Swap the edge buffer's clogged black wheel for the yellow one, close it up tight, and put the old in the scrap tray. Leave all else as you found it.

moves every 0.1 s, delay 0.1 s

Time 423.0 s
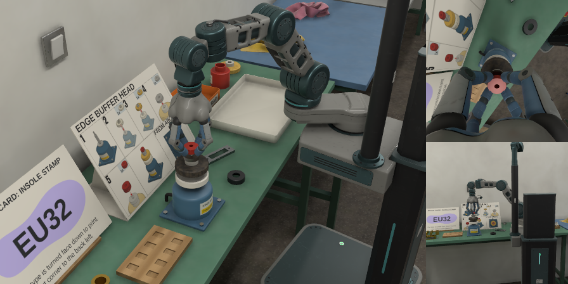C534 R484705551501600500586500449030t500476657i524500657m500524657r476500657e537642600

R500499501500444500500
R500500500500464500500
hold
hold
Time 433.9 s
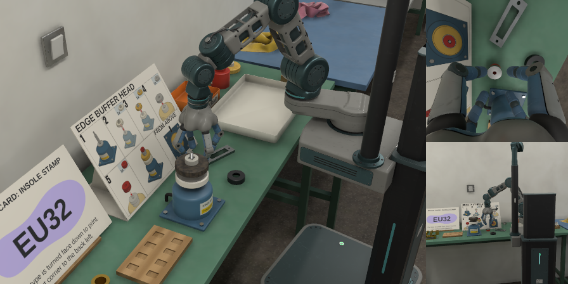C534 R489730589499600500545500411062t500460657i541500657m500540658r459500658e546633624

R507451478
R502455469
R497459463
R493465458
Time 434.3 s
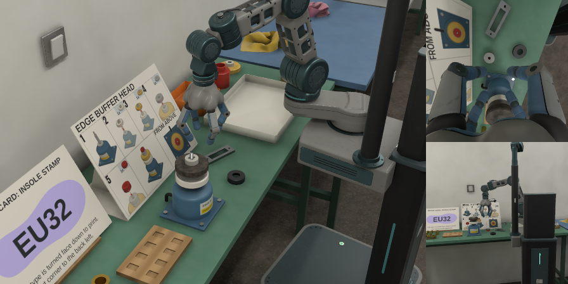C534 R492712581499600500545500411062t500460657i541500657m500540658r459500658e549631622

R490470455
R487479454t500500501
R486488456
R488501465
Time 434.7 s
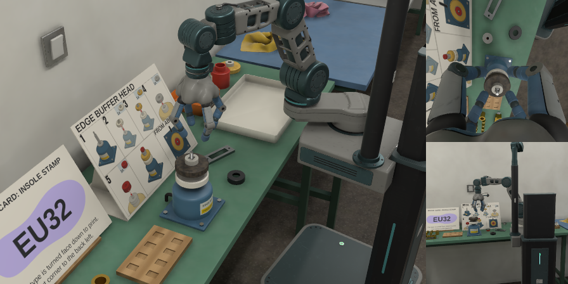C534 R488698562500600500545500411062t500459657i541500657m500540658r459500658e543635608

R492511477
R496514489
R498510496
R500505499
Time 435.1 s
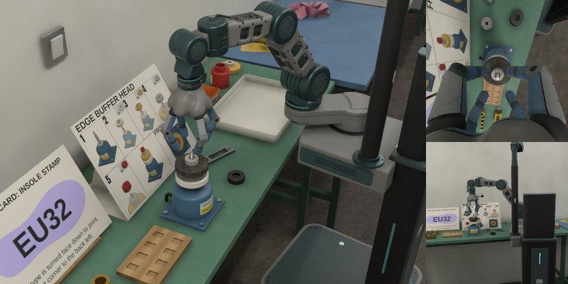C534 R484702552500600500545500411062t500460658i541500657m500541658r459500658e538640599

hold
hold
hold
R500507500t500506500i496500500m500495500r505500500
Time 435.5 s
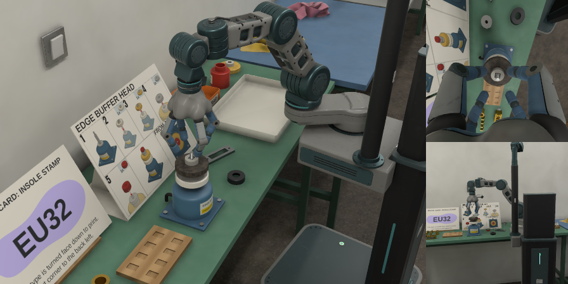C534 R484702551500600500545500411062t500459658i541500657m500541658r459500658e538640599

R500514500
R500518500t500506500i496500500m500495500r506500500
R501518500t500506500i496500500m500495500r505500500
R501516500t500506500i496500500m500495500r505500500
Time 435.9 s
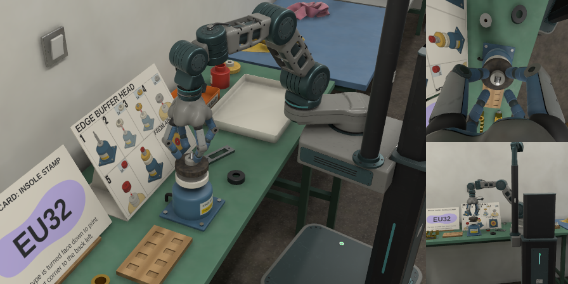C534 R484709551500600500545500411049t500467658i536500657m500535657r466500658e538640599

R500512501t500506500i496500500m500495500r505500500
R500507501t500506500i496500501m500495500r505500500
R500503500t500506500i496500501m500495500r505500500
Rt500506500i495500500m500495500r505500500
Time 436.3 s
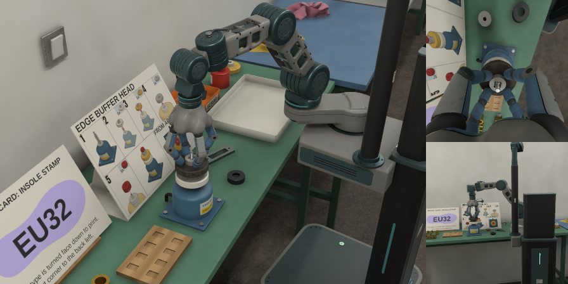C534 R484713552500600500545500411037t500474658i532500658m500529657r471500658e538641599

Rt500501500i494500500m500495500r505500500
Rt500500499i494500500m500499500r505500500
Ri494500500m500500499r503500500
Rt500507497i494500497m500492497r507500497
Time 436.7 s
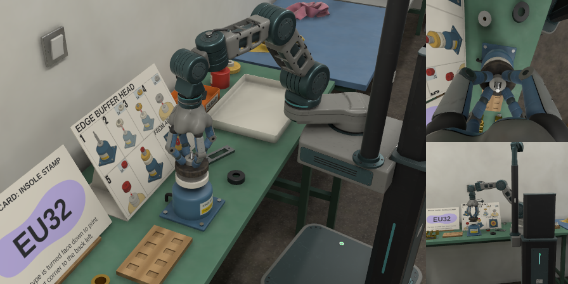C534 R484713551500600500545500411031t500477657i526500658m500527658r476500658e538641599

Rt500515494i483500491m500480491r518500491
Rt500520491i473500485m500470485r528500484
Rt500521490i471500484m500469483r530500483
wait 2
R500491500
R500482500
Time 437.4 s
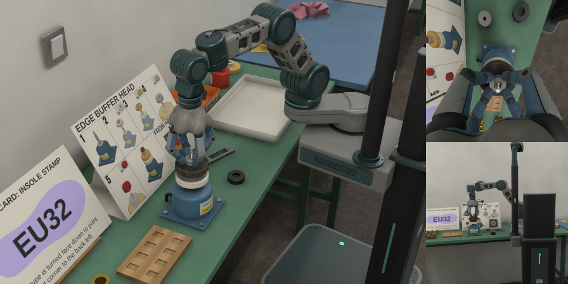C534 R484712551500600500545500411029t500478657i525500657m500526657r477500657e538640599

R501475500
R501472500
R500469501
R502469503500501500500
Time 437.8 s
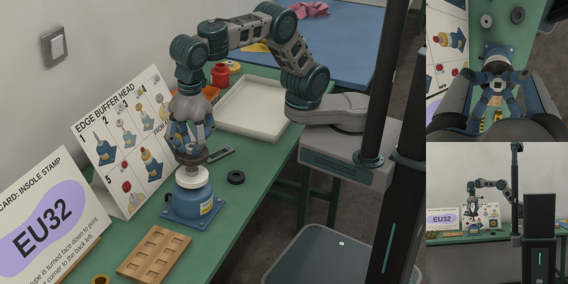C534 R484700551500600500545500411029t500478657i525500657m500526657r477500657e539639599

R508477512500503500500e505496509
R516487522500505500500e510492523
R523499533500507500500e513492541
R528509539500507500500e517492550
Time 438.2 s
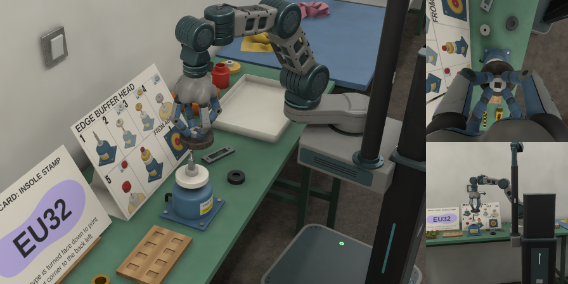C534 R490694560500600500539500408029t500478657i525500657m500526657r477500657e543636609

R531517542500508499500e522491550
R532522541500508499500e525489545
R530526539500508499500
R528528539500508499500
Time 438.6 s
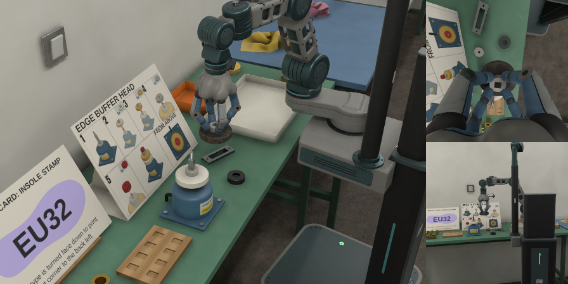C534 R501702575499600500530500404029t500478657i525500657m500526657r477500657e551633624

R528529538500508499500
R528531537500508499500
R527532536500508500500
R525533536500508500500
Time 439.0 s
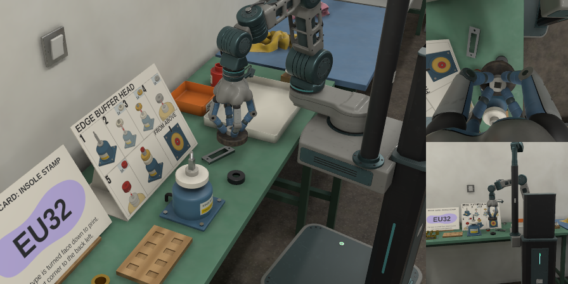C534 R513716591500600500518500402029t500478657i525500657m500526657r477500657e562630638

R524535534500508499500
R524538532500508499500
R522540529501508499500
R518541525501508500500
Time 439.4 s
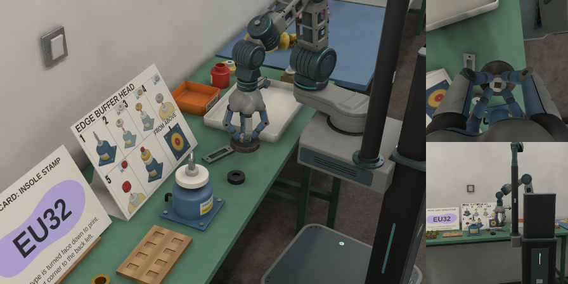C534 R524732605500600500506500400029t500478657i525500657m500526657r477500657e569629647

R512538516500505500500
R506531508
R502520503
R501511501
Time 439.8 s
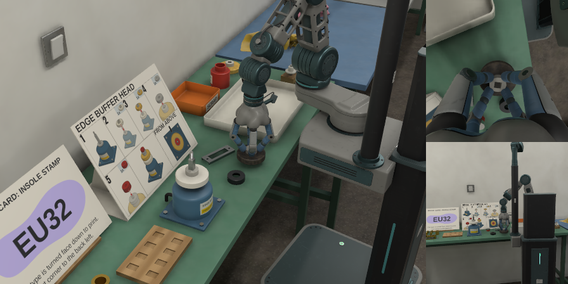C534 R528747611500600500500500400029t500478657i525500657m500526657r477500657e566630645

R501505501
R500501500
hold
hold
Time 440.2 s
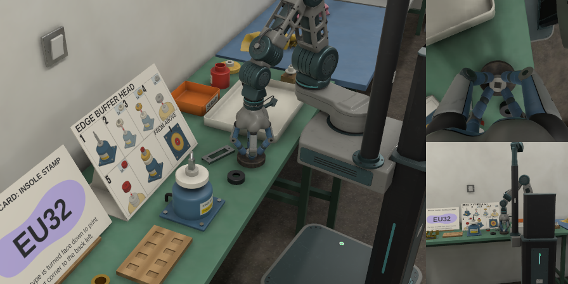C534 R528749611500600500500500400029t500478657i525500657m500526657r477500657e565631644

R500500500500501500500t500515494i478501489m500476489r523501488
Rt500505498i492500497m500492497r508500497
Rt500499500i501500500m500501500r499500500
R500498500t500497500i503500500m500503500r497500500
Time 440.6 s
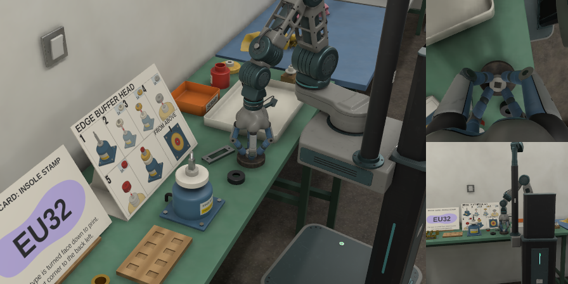C534 R528749611500600500499500400032t500476658i526500658m500527658r475500658e565631644

R500491500t500495500i505500500m500505500r495500500
R500484501t500485499i513500499m500513499r486500499
R500480504t500487500i510500500m500510500r488500500
R500480509500502500500t500492500i506500500m500505500r492500500
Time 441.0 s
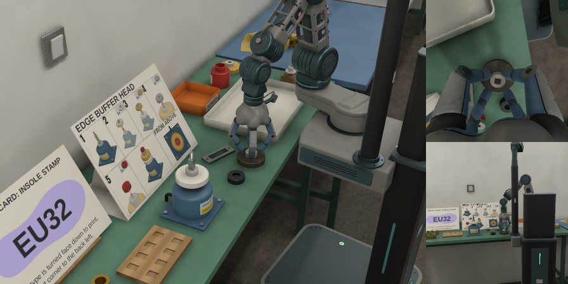C534 R528744611500600500499500400051t500466657i535500657m500535657r467500657e567630646

R498480521500504500500t500499500r498500500
R497480535500507500500
R497482545500509499500
R497484550500509499500
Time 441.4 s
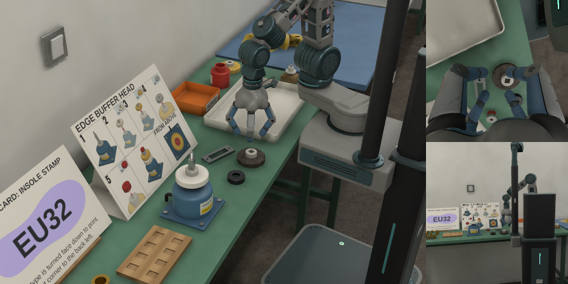C534 R528736622500600500492499400057t500462657i538500657m500538658r462500657e575628654

R496486552501510500500
R496487553501510500500
R495488553501510500500
R495489553501510500500
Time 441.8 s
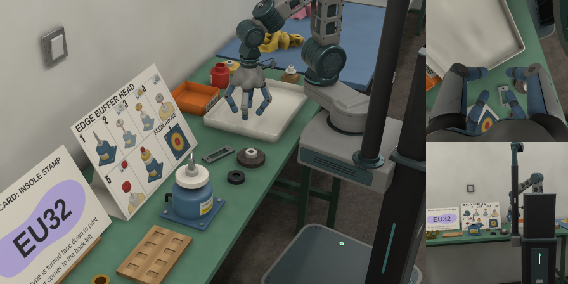C534 R526729647500600500476500403057t500462657i538500657m500538658r462500657e586627663

R496490553500510500500
R496491554500510500500
R496492554501510500500
R495493554501510500500
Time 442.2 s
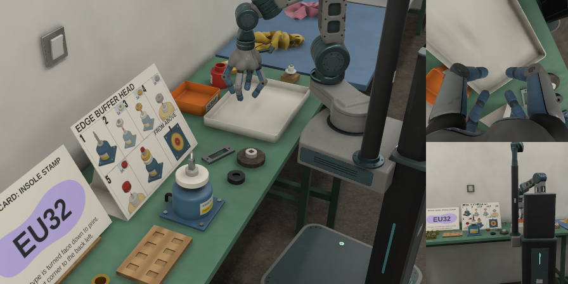C534 R524725670500600499461499408057t500462657i538500657m500538658r462500657e589628667

R495494553501509500500
R496494554501509500500
R496495554501510500500
R495495554501510500500e489505519
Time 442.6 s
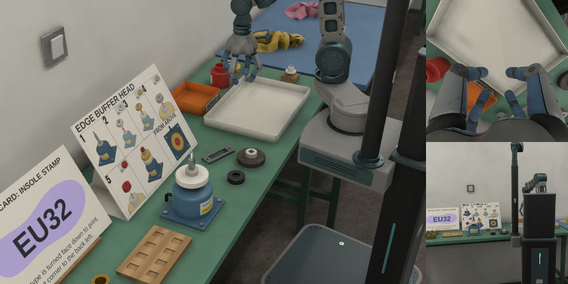C534 R523723691500600499451500413057t500462657i538500657m500538658r462500657e586628671

R495497554501510500500
R496498554501510501500
R495499554501510501500
R495500554501510500500
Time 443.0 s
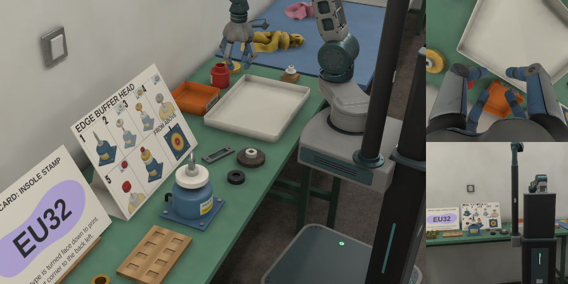C534 R521721717500600499437500422057t500462657i538500657m500538658r462500657e579632682

R496502554501510500500
R496503554501510500500
R495505554501510501500
R494508553501510501500
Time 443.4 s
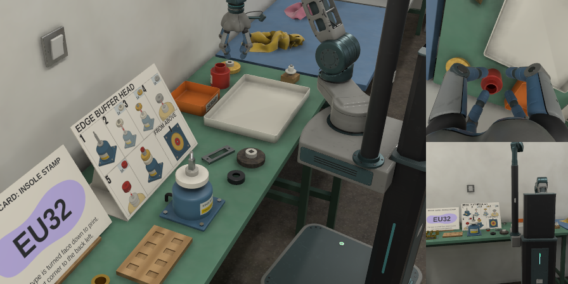C534 R520722737501600499427500431057t500462657i538500657m500538658r462500657e573637691

R495512552501510500500
R495516551501510500500
R495523547501509501500
R495529541501509501500
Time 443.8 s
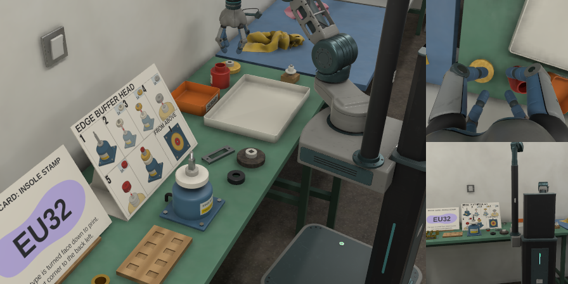C534 R518728760500600499418500443057t500462657i538500657m500538658r462500657e565648704

R496530529501507500500
R496528516501505500500
R497520506
R499512502
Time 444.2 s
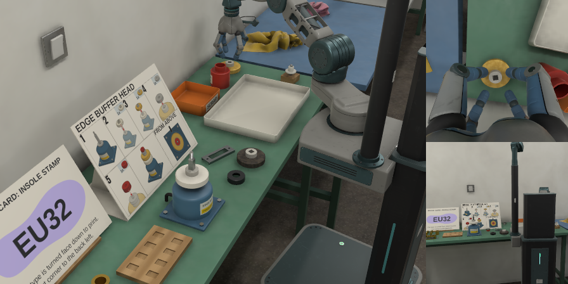C534 R517740771500600499413500451057t500462657i538500657m500538658r462500657e560663714

hold
hold
hold
hold
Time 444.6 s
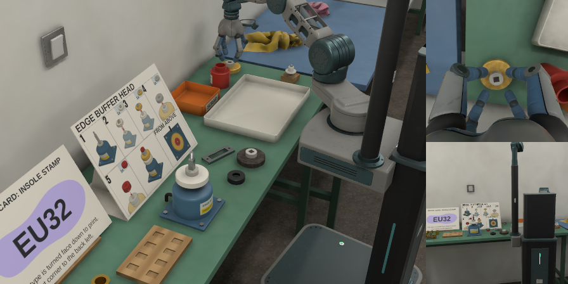C534 R517742771500600500413500450057t500462657i538500657m500538658r462500657e560663714

R498506501t500505500i495500500m500495500r505500500
R497512502
R497515502t500505500i495500500m500495500r505500500
R499515501t500505500i495500500m500495500r505500500
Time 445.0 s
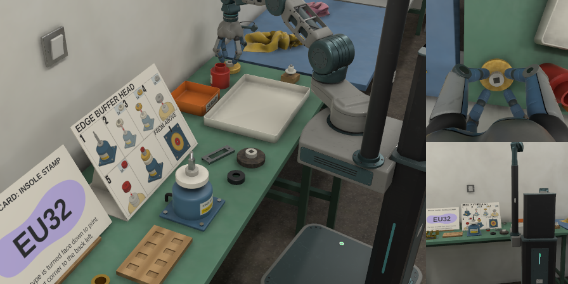C534 R517745771500600500413500450048t500467657i534500657m500534658r466500657e559665715

R499510500t500505500i495500500m500495500r505500500
R500506500t500505500i495500500m500495500r505500500
Rt500505500i495500500m500495500r505500500
R500501500t500505500i495500500m500495500r505500500
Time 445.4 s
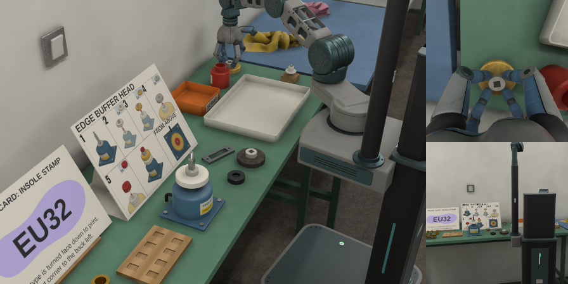C534 R516749771500600500413500450035t500473657i527500657m500527658r473500657e558667715

Rt500499500i495500500m500495500r505500500
Rt500499500i500500499m500499500r502500500
Rt500508496i489500495m500489495r511500495
Rt500517493i477500489m500478489r522500489
Ri477500489m500478488r522500488
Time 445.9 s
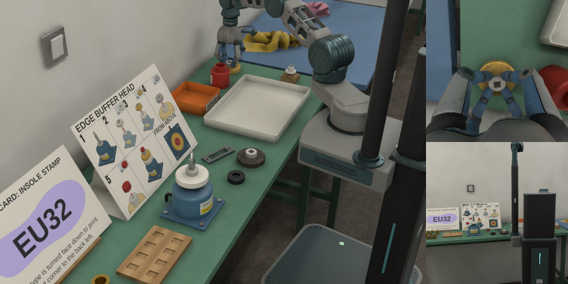C534 R516749771500600500413500450030t500475657i525500657m500524657r476500657e558667715

Rt500514494i479500490m500479489r520500490
hold
hold
R500490500
R500480500
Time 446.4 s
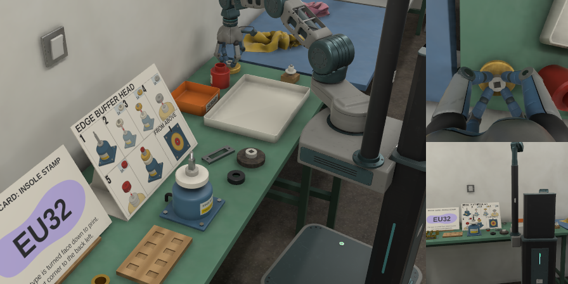C534 R516749771500600500413500450030t500476657i525500657m500524657r476500657e558666715

R500466499500499500500t500514494i478500489m500478489r521500489
R499456496500498500500
R498452486500495500500t500516492i475500487m500475487r524500487
R497453475500493500500t500518491i472500485m500473485r527500485
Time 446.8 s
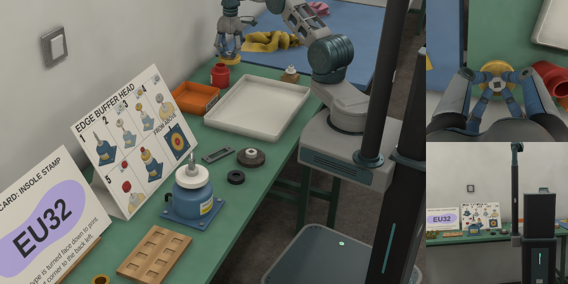C534 R516736771500600500414500449030t500476657i525500657m500524657r476500657e559662713

R496458465500492500500t500519491i471500484m500471484r528500484e510470477
R495464459500492500500e511471475
R494470454499492499500
R493473451499491499500
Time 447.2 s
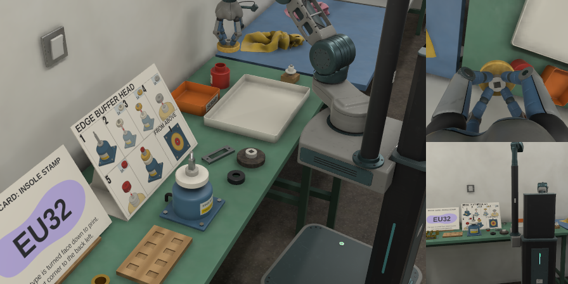C534 R514717755500600501421500439029t500476657i525500657m500524657r477500657e564646700

R493477449499491500500
R494479448499492500500
R493482447499492500500
R492484446499491499500
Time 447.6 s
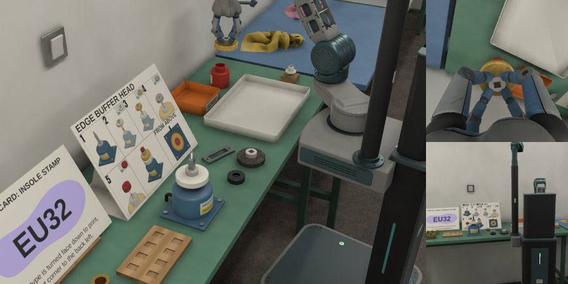C534 R511708736500600501428500430029t500476657i525500657m500524657r477500657e568639691

R492485446499491499500
R493486446499492500500
R492488446500492500500
R492489446500491500500
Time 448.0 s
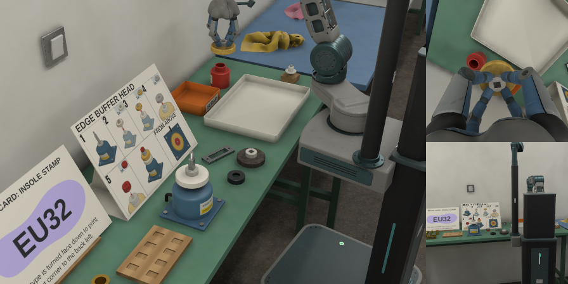C534 R508701711500600501438500421029t500476657i525500657m500524657r477500657e572632676

R492490445499491499500
R492491445499492499500
R492492445499492500500i471501484r528501484
R492492445499492500500i471501484r528501484
